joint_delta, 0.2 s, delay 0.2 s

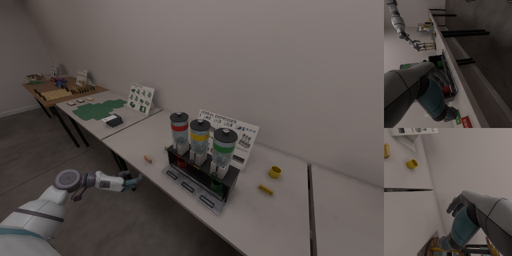R joints 93 97 -78 129 35 -54 26, 592 -550 287, 27 -54 -80, 95 30 11, 74, tips 21 11 153, 30 105 155, 5 105 155. L joints -10 31 39 116 101 -66 -135, 464 497 87, 86 -1 -51, 2 100 0, 67, tips 22 -14 153, 30 -101 155, 5 -102 155. Torso joints 484. Base. Camera 195 35 687, 76 33 -56, 39 -92 0

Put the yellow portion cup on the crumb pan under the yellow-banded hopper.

R469435494461465606387501t500500500i500500500m500500500 L500500500500501500499500t500501500i500499500m500500500 B500500500
